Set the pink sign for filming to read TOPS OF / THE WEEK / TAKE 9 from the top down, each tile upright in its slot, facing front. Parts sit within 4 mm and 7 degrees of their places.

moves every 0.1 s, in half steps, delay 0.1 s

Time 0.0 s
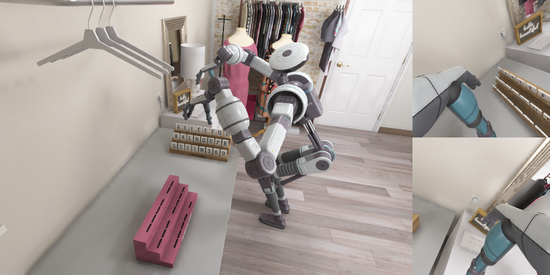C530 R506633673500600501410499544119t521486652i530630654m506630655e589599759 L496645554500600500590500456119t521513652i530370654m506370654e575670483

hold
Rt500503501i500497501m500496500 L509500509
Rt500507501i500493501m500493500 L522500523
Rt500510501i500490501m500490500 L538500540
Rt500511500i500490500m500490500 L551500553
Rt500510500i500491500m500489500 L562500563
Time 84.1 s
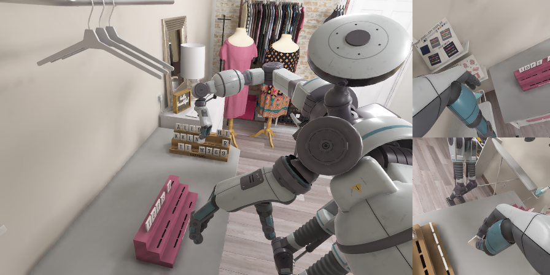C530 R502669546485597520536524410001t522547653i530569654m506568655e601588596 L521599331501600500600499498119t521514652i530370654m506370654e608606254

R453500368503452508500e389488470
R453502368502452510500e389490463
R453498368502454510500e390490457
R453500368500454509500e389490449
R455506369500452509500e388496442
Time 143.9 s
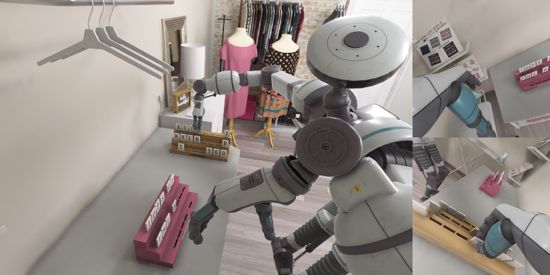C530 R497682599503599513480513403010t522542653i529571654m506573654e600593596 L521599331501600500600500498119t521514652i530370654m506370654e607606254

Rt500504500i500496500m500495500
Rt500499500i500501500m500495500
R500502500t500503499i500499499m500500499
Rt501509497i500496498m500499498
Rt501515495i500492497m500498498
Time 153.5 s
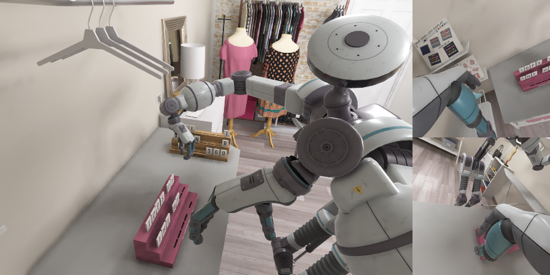C530 R482674510495600507566509425023t522536653i530580655m505580654e557597579 L521599331500600500600500498119t521514652i530370654m506370654e607607254

R504498637501540503500e580490541
R505498635502540501500e575488534
R506502636504540502500e570494530
R504500637504540502500e560492524
R505502638504540502500e553492520
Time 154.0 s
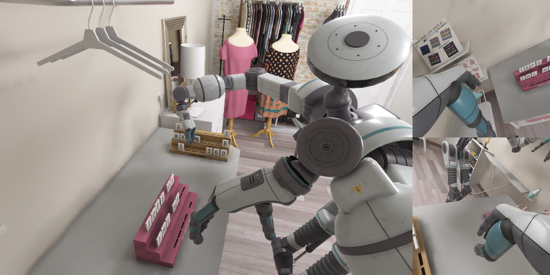C530 R483674549497599510531510406023t522536653i530580655m505580654e580595591 L521599331500600500600500498119t521514652i530370654m506370654e607607254

R505500638502540501500e544494516
R506498636502540501500e543496513
R504500628504538502500e531496509
R504504619504536500500
R502502600503530499500
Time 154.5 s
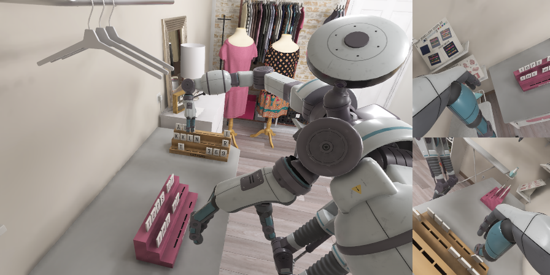C530 R485674581500599511500511401023t522536653i530580655m505580654e588594593 L521599331500600500600500498119t521514652i530370654m506370654e607606254

R504504583503524499500
R502504557504516502500
R501508537504512502500
R501506516
hold
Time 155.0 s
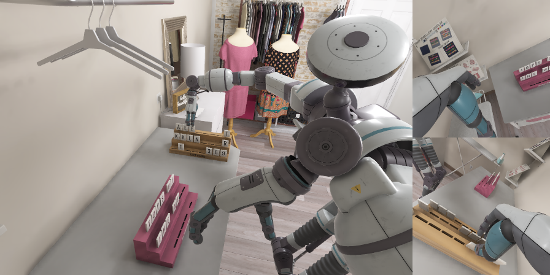C530 R486675601503599512479513403023t522536653i530580655m505580654e590595594 L521599331500600500600500498119t521514652i530370654m506370654e607606254

hold
hold
R499514502t500503501i500496500m500498501
R498526504t500504501i500494500m500496501
R500534504t500505500i500494500m500495500
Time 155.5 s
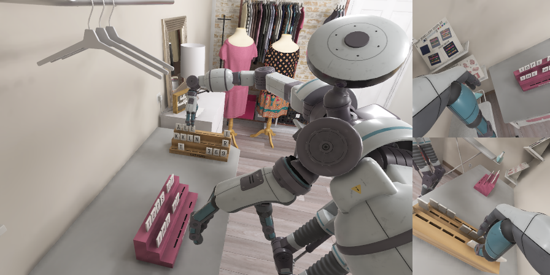C530 R485676601502599513479513403022t522537653i530579655m505580654e590595594 L521599331500600500600500498119t521514652i530370654m506370654e607606254

R500530504t500506500i500494500m500494500
R501524503t500506500i500494500m500494500
R499514502i500494500m500495500
Rt500505500i500493500m500494500
R502502501t500501500i500498500m500494500
